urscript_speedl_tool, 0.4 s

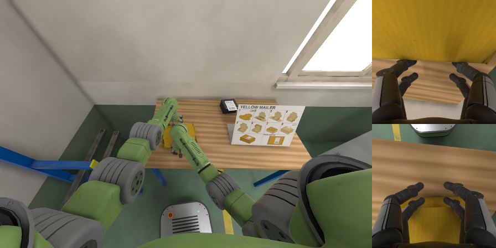R -37 764 356, -1 100 7, -99 0 -10, 39, tips 18 -28 146, 18 27 146, -18 28 147, -18 -28 147. L -87 754 585, 3 97 23, -99 5 -10, 70, tips 18 43 147, 18 -43 146, -18 -43 147, -18 43 147. Base. Head -7 53. Camera 825, 0 80 60, 100 0 0

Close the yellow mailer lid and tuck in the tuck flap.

speedl(in_tool([-0.075, 0.000, -0.061, 0.00, 0.00, 0.00]), a=5) # right
rq_move(176) # right
set_thumb([0.000, 0.000, 0.000]) # right
set_index([0.000, 0.000, 0.000]) # right
set_middle([0.000, 0.000, 0.000]) # right
set_ring([0.000, 0.003, 0.000]) # right
speedl(in_tool([0.000, 0.000, 0.000, 0.00, -0.01, 0.00]), a=5) # left
rq_move(114) # left
set_thumb([0.000, 0.000, 0.000]) # left
set_index([0.000, 0.001, 0.003]) # left
set_middle([0.000, 0.000, 0.000]) # left
set_ring([0.000, 0.000, 0.000]) # left
set_base([0.000, 0.000, 0.000])
set_head([0.00, 0.00])
